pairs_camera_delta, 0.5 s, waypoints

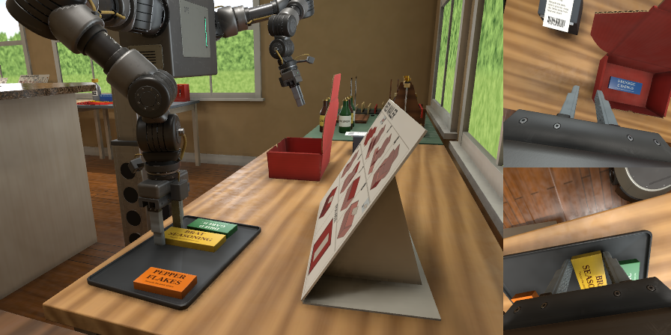R -171 134 774, 3 96 26, 37 -26 89, 58. L 183 -242 1391, 35 93 14, -31 26 -91, 30. Base. Camera 1146, -3 -96 -26

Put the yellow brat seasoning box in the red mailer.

R: position x=+0 y=-15 z=-3 rotation rx=+0.0 ry=+0.0 rz=-0.1 grip=-18 | L: position x=+1 y=+0 z=+0 rotation rx=-0.2 ry=+0.3 rz=-0.2 | base forward=+0 left=+0 turn_left=+0.0
